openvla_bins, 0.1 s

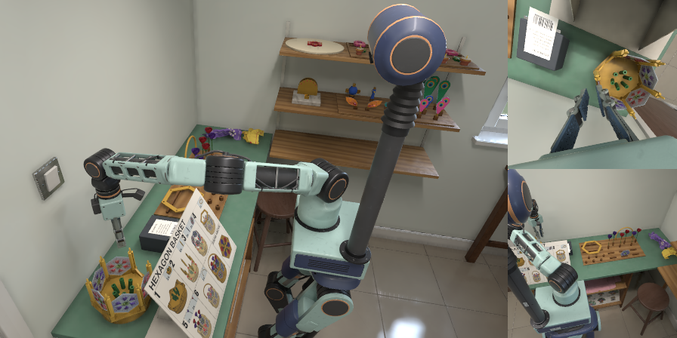R -421 219 1038, -5 83 56, 45 52 -73, 20. Base. Camera 970, 6 -83 -55

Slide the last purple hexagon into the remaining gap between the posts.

138 119 145 131 125 125 37 128 128 128
